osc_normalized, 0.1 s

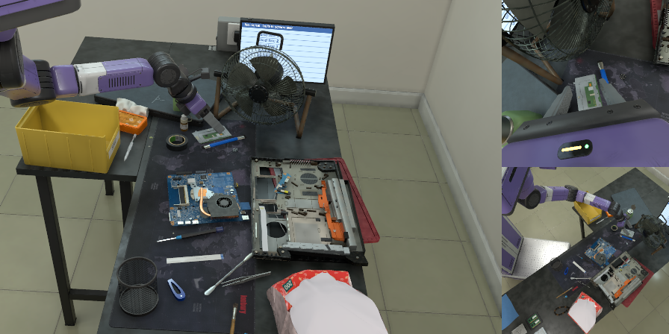R 969 132 46, 58 -16 -80, -27 -96 0, 64. Camera -12 -923 1020, 58 53 -62, 71 -70 7

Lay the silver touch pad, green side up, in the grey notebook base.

[0.011, -0.001, -0.054, 0.000, 0.000, 0.000, -0.16]
